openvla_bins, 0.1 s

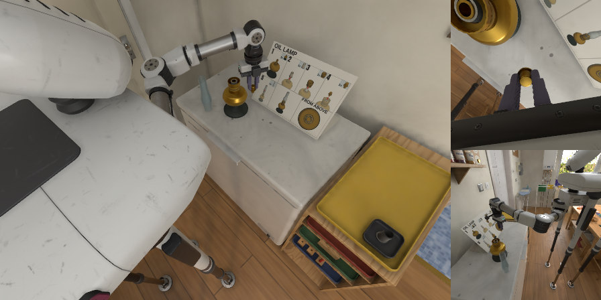R 119 -276 914, 9 57 82, 96 -25 7, 19. Base. Camera 818, -9 -57 -82

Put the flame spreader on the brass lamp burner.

115 115 132 128 128 128 31 128 128 128
